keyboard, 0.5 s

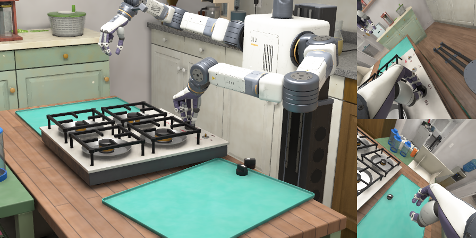R -244 363 2014, 0 100 0, -85 0 -52, 21, tips 15 28 124, 24 65 125, 6 65 125, -10 41 65, -21 39 60. L 46 540 1712, 0 100 2, 51 2 -86, 8, tips 15 -33 124, 23 -56 125, 6 -56 125, -10 -43 56, -22 -42 51. Base. Camera 628, 0 30 95, 100 -1 0

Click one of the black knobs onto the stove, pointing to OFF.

L> f6 x8
